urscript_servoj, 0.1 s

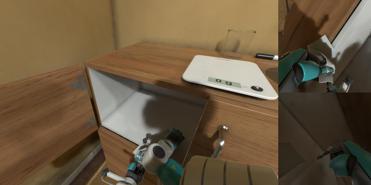R joints -11 11 24 126 -55 -95 80, 176 -403 541, -15 -60 -79, -20 -76 61, 0, tips 9 31 80, 13 36 83, 2 36 82, -8 30 80, -18 32 72. L joints 45 -13 -81 70 35 -16 163, 263 -277 538, 6 -95 31, -13 30 95, 0, tips 10 -29 83, 14 -35 83, 3 -30 83, -8 -28 80, -18 -30 72. Torso joints 35. Head -60 33. Camera 153 -79 939, 42 -72 -55, -87 -50 0
servoj([-0.1934, 0.1935, 0.4136, 2.2048, -0.9570, -1.6637, 1.3903]) # right
rq_move(255) # right
set_thumb([0.009, 0.031, 0.080]) # right
set_index([0.013, 0.036, 0.083]) # right
set_middle([0.002, 0.036, 0.082]) # right
set_ring([-0.008, 0.030, 0.080]) # right
set_little([-0.018, 0.032, 0.072]) # right
servoj([0.7843, -0.2315, -1.4222, 1.2140, 0.6086, -0.2784, 2.8450]) # left
rq_move(255) # left
set_thumb([0.010, -0.029, 0.083]) # left
set_index([0.014, -0.035, 0.083]) # left
set_middle([0.003, -0.030, 0.083]) # left
set_ring([-0.008, -0.028, 0.080]) # left
set_little([-0.018, -0.030, 0.072]) # left
set_torso([0.035])
set_head([-1.0465, 0.5762])

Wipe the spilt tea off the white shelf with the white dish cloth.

servoj([-0.1818, 0.1766, 0.3875, 2.2104, -0.9961, -1.6857, 1.3934]) # right
set_thumb([0.012, 0.042, 0.075]) # right
set_index([0.013, 0.027, 0.078]) # right
set_middle([0.003, 0.032, 0.081]) # right
set_ring([-0.008, 0.031, 0.080]) # right
servoj([0.8076, -0.2040, -1.4300, 1.2431, 0.6293, -0.2879, 2.8423]) # left
set_thumb([0.012, -0.051, 0.072]) # left
set_index([0.013, -0.021, 0.078]) # left
set_middle([0.003, -0.023, 0.080]) # left
set_ring([-0.008, -0.029, 0.080]) # left
set_little([-0.018, -0.031, 0.072]) # left
